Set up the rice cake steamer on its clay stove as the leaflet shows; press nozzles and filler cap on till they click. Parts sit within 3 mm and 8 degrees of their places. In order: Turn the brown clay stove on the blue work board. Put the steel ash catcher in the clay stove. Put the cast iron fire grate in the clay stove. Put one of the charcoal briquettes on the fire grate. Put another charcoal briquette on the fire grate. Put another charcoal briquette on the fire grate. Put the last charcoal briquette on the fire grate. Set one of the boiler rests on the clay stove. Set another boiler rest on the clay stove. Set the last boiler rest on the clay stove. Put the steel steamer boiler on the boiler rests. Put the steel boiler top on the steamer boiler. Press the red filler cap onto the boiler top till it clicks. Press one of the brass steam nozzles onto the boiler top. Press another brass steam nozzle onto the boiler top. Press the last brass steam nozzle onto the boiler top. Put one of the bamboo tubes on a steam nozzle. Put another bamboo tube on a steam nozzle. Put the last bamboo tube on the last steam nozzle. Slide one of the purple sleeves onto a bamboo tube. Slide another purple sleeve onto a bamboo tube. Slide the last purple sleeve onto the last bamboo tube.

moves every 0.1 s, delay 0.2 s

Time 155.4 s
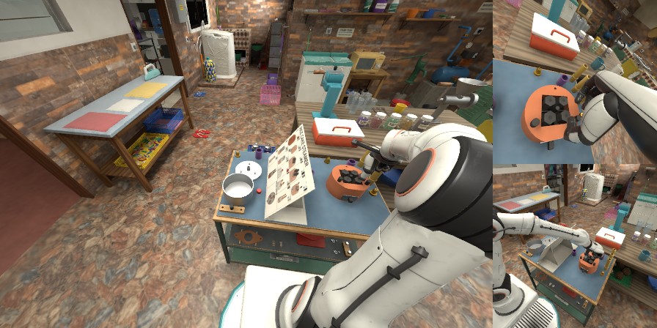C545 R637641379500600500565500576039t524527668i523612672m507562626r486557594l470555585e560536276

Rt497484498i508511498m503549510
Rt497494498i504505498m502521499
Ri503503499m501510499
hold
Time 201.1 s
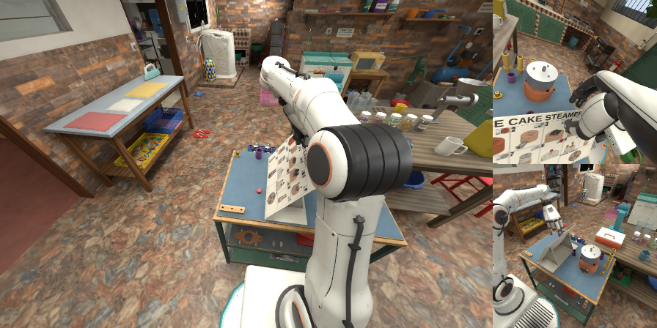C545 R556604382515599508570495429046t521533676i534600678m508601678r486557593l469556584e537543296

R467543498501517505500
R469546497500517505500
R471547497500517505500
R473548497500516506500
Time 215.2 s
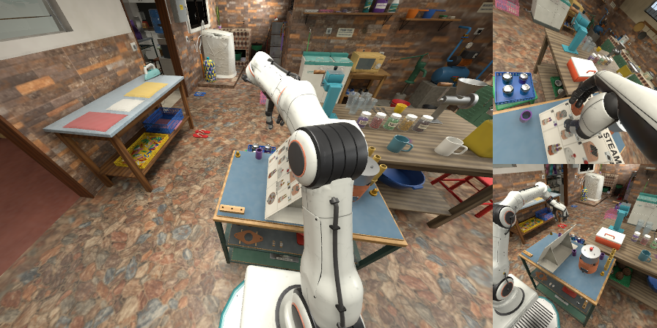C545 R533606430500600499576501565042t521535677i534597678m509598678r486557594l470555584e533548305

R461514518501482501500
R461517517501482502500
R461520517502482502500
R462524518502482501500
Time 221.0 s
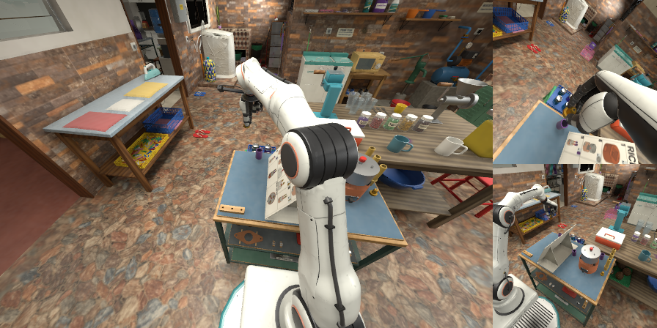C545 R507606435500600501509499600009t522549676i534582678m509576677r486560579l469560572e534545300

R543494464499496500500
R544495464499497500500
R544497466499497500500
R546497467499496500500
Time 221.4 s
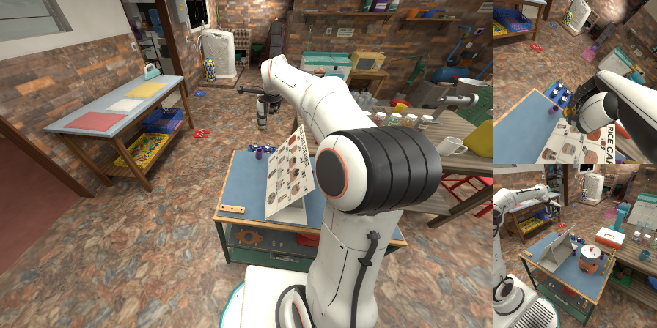C545 R525603420499600501503499600009t522549676i534582678m509576677r486560579l469560572e541537283

R548497469498496499500
R548497470498497499500
R548497473499497500500
R549497474499497500500
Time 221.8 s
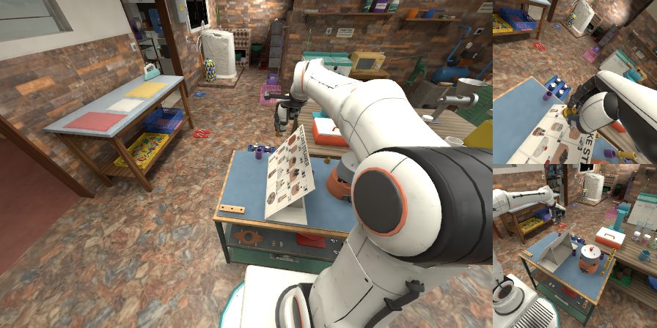C545 R545602406500600501498499600009t522549676i534582678m509576677r486560579l469560572e545533270

R550497477499497500500
R551498479499497500500
R552497480499496499500
R552498482498496499500
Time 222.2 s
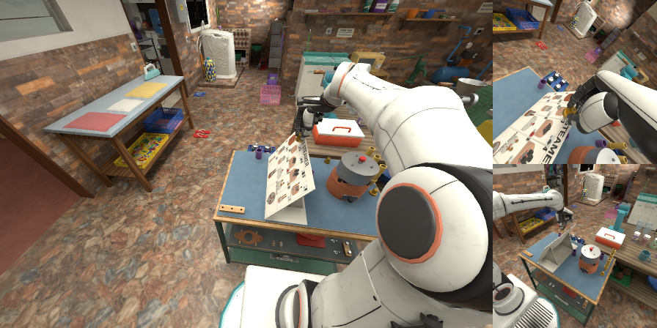C545 R566601396499600501492499600009t522549676i534582678m509576677r486560579l469560572e546533264

R552498484498497500500
R553499486499497500500
R553501486499497499500
R552504486499497499500
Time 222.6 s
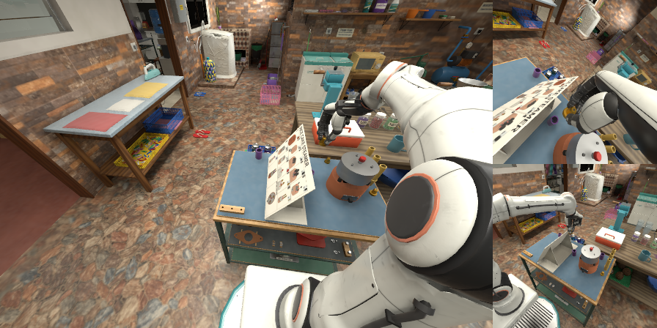C545 R589600389499600501486499599009t522549676i534582678m509576677r486560579l469560572e550533266

R551509486499497500500
R550515486500497500500
R542526488500498499500
R533533491499498499500
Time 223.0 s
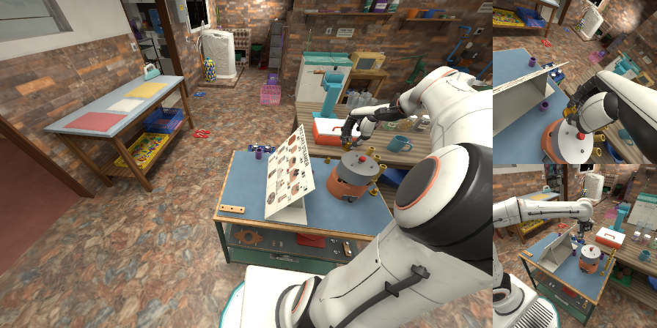C545 R611604383499600501481499598009t522549676i534582678m509576677r486560579l469560572e558535272

R518533495
R507526497
R500513498
R498503499
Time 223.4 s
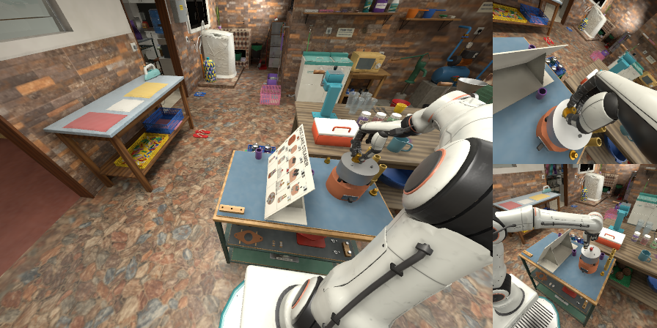C545 R621618381499600500479500598009t522549676i534582678m509576677r486560579l469560572e563537276

hold
hold
hold
hold
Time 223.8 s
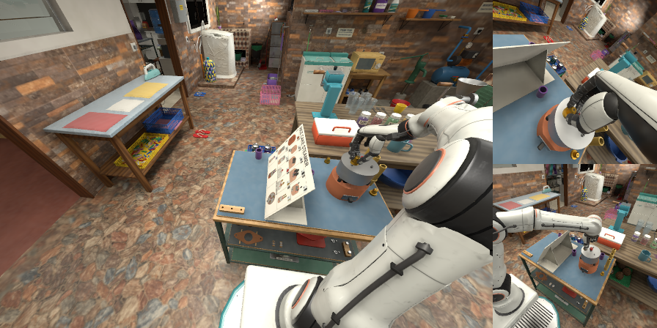C545 R621619381500600500480500598009t522549676i534582678m509576677r486560579l469560572e563537276

Rt501520493i498487495m499491496r499501500
R498499500
hold
R499499499
hold
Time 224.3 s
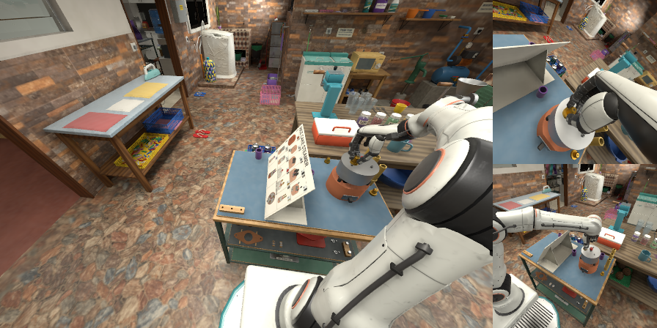C545 R621619381500600500480500598008t521549676i534581678m508576677r485561580l469560572e563537276

hold
R499501499502500500500
R499503498504500500500
R499504497505500500500
R500504498
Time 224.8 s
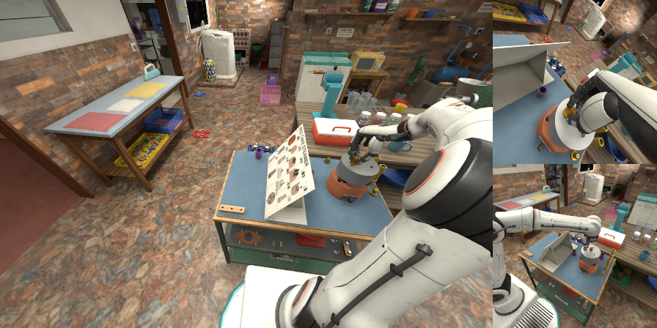C545 R621619381500600502480498598008t521549676i535581678m508576677r485561580l469560572e562536275

R500505499
R500505499
R499505499
R499505499
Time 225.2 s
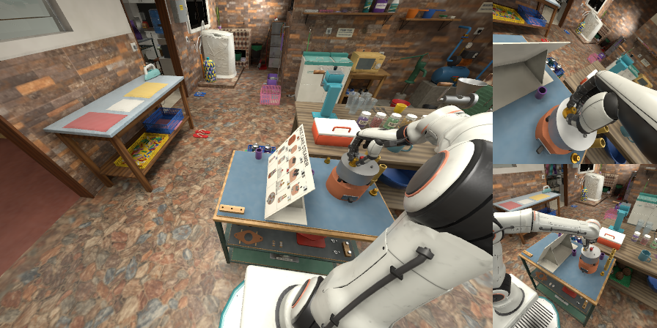C545 R621622381500600505480495598008t521549676i535581678m508576677r485561580l469560572e562536274

R499507499
R499508499
R499509499
hold
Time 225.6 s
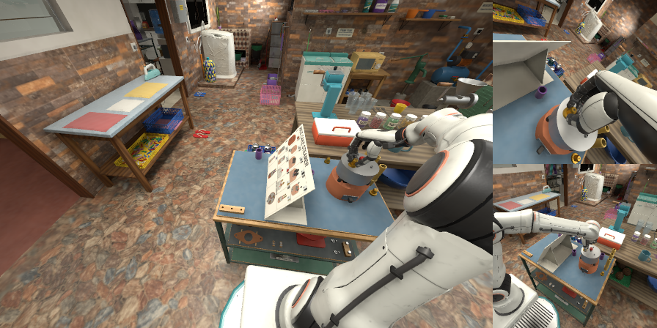C545 R621623381500600505480495598008t521549676i534581678m508576677r485561580l469560572e562536275

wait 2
R499504499
R500502499i496487495m500492496
R500500498
R500497498
hold
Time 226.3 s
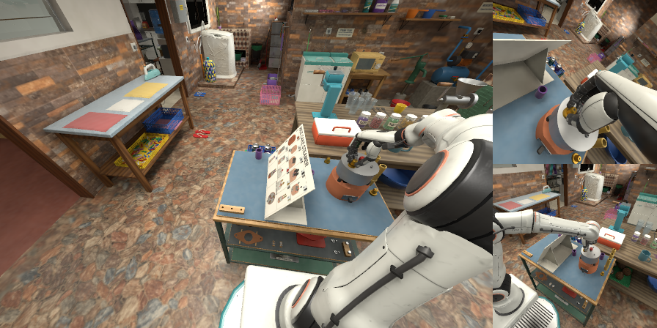C545 R621623381500600505480495598008t521549676i534581678m508576677r485561580l469560572e563536275

hold
Rt502518495i498487496
Rt501508498i499494498m500496498
R499499499t500499500i499500500m500501500
Ri499501500
Rt500499500i500502500m500502500
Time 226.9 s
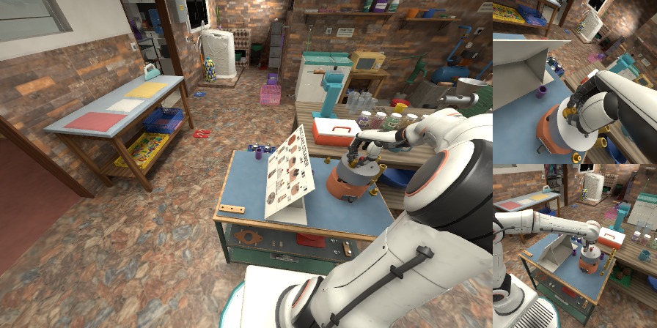C545 R621623381500600505480495598010t521548676i534583678m508577678r485561580l469560572e562536274

Rt500498500m500502500
R500498499t500496500i500503500m500504500
R500496499t500490500i500510499m500515499r501497504l501498505
R500487499t500488500i500513499m500521499r500497509l500498504
R499476500t501492500i500509500m500514500r500497509l501497508
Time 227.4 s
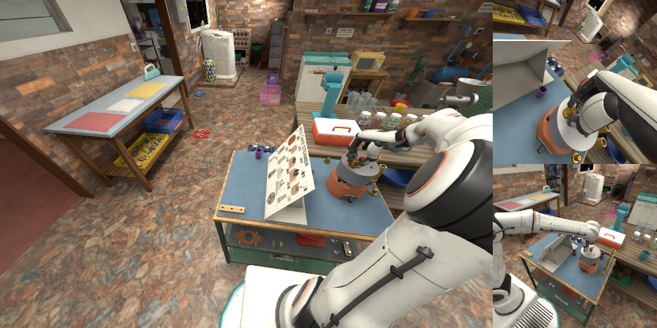C545 R621622381500600505480495598023t521542676i534588678m508584677r486560581l469559573e562536274

R500464504500502500500t501498500m500505501r500499503l500500505
R501460511499505500500r500500503l500501504
R503476525497511500500r500500503l500500502
R505498538496516500500
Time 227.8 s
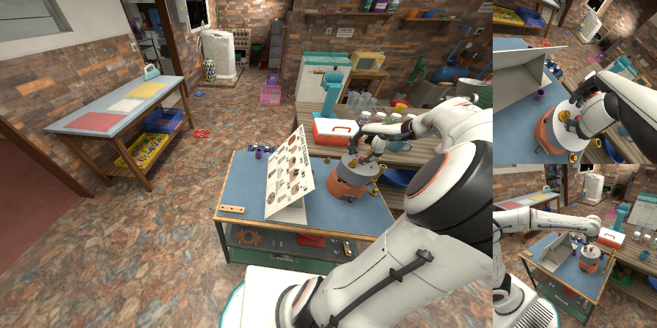C545 R621611382500600505482495598042t521535676i534597678m508598678r486557588l469557580e561536274

R506513544496518500500r500500503l501499501
R505517544496518499500l501499502
R505520543497518499500r500500502
R505522543498519499500
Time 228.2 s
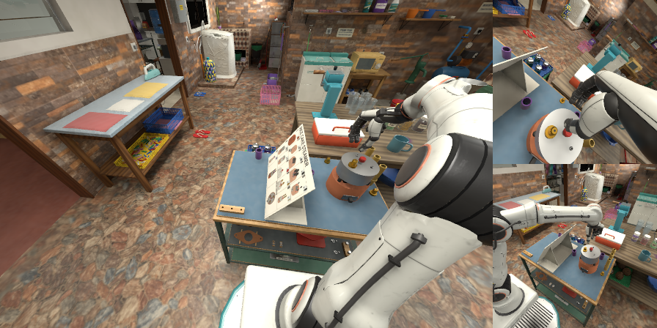C545 R624612400499600497509504600041t521536676i534597678m508598678r486557593l469556583e566540285

R506525543498519500500
R506528543497518500500
R506532542497517500500
R505537540498517500500
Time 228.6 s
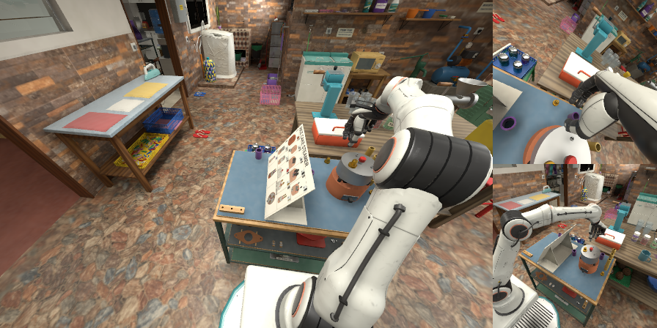C545 R626621416496600492533509594041t522536676i534597678m508598678r486557594l470556584e571550302

R505543535499515500500
R504547529499513500500
R503551521499509500500
R502551514500506500500
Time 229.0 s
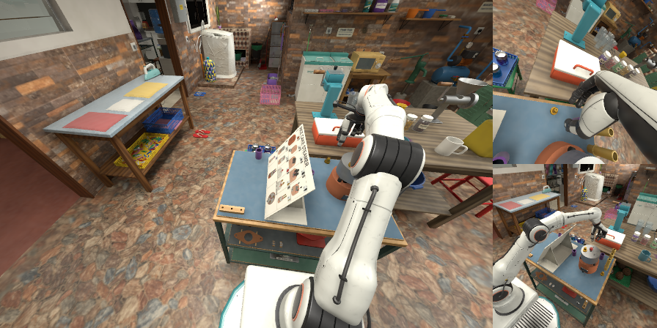C545 R628637432491599488554515583041t522536676i534597678m508598678r486557594l470556584e574567318

R500541506
R499529501
R499515499501500499500
R499505499
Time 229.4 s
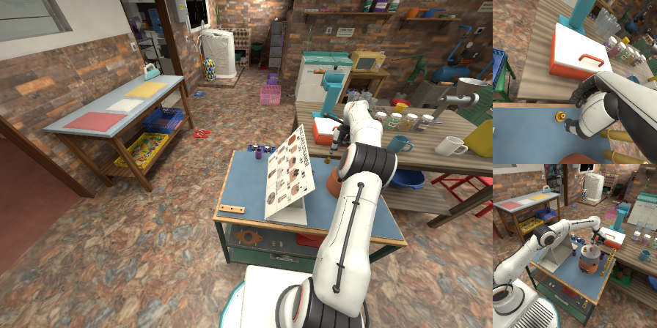C545 R629656437490599488561516578041t522536676i534597678m508598678r486557594l470556584e576574323

hold
hold
R499511498t500504500i500495500m500495500
R498523496
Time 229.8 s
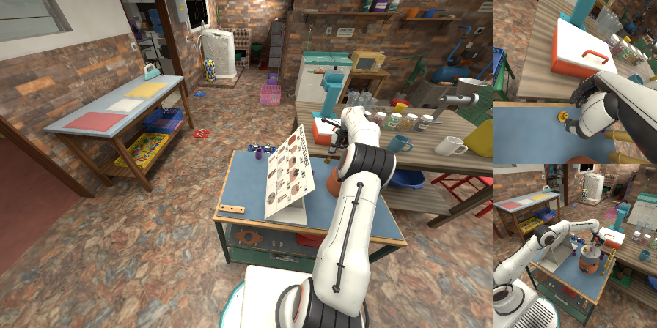C545 R629659438490599488561515578041t522536676i534597678m508598678r486557594l470556584e576574323

R498528495i500495500m500495500
R498523496t500503500i500495500m500495500
R498513497i500495500m501495500
R499504498t500503500i500495500m501495500
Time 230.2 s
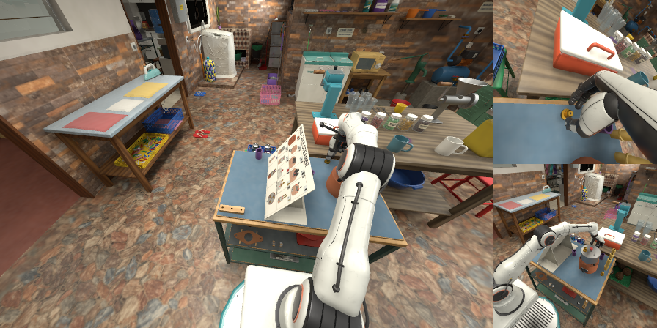C545 R628670436490599488561515578030t522540676i534591678m508592678r486557594l470556584e576575324

Rt500503500i500495500m500495500
Rt499503500i500495500m500495500
Rt499504500i500494500m500501500
Rt500504500i500494500
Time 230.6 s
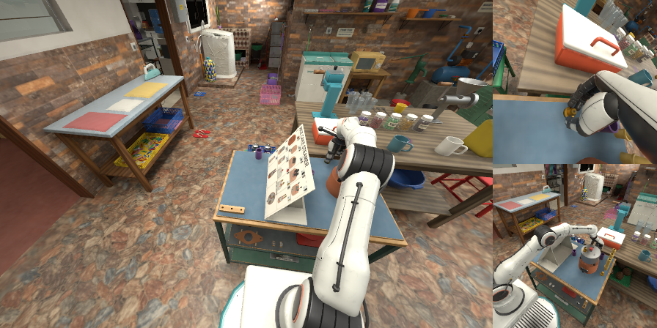C545 R628671436490599488561515578021t522543676i534585678m509586678r486557594l470556584e576575324

Rt500504500i500499500
Ri499497499m500497499
Rt501509497i499495497m499493498r500501496l501500498
Rt502514496i498491497m499491497r500500496l501501496
